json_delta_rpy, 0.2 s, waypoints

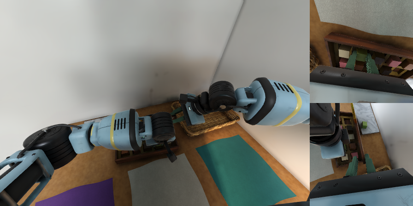R 502 -118 149, 30 55 -78, 90 10 42, 22. L 451 -48 32, 23 2 -97, -12 99 -1, 28. Base. Head -6 43. Camera 200 -8 525, 73 -7 -68, -10 -99 0

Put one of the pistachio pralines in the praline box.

{"right": {"position": {"x": 0.4, "y": -0.2, "z": -0.3}, "rotation": {"roll": 0.1, "pitch": 0.4, "yaw": -0.1}}, "left": {"position": {"x": 0.1, "y": 0.1, "z": 0.0}, "rotation": {"roll": 0.3, "pitch": 0.1, "yaw": 0.0}, "grip": 0.25}, "base": {"forward": 0.2, "left": -0.1, "turn_left": 0.0}, "head": {"pan": -0.1, "tilt": 0.0}}
